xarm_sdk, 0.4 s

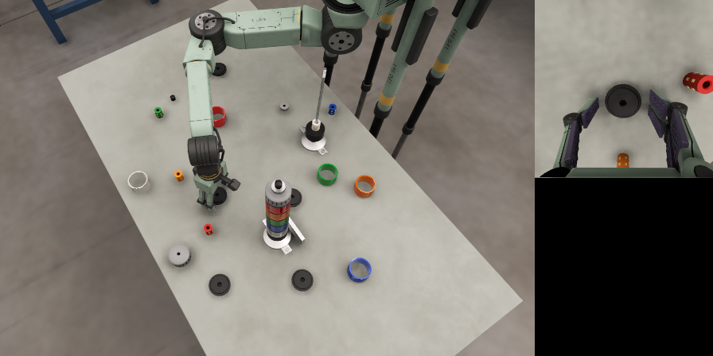R 725 117 22, 0 0 -100, 88 48 0, 78. Base. Camera 870 628 1117, -24 -38 -89, -83 55 -1
arm.set_servo_cartesian([724.8, 116.6, 21.5, -179.8, 0.1, 118.8])
arm.set_gripper_position(555)
base.move(0.0, 0.0, 0.0)

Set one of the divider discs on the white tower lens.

arm.set_servo_cartesian([724.8, 116.6, 19.5, -179.9, 0.1, 118.8])
arm.set_gripper_position(385)
base.move(-0.1, 0.0, 0.0)
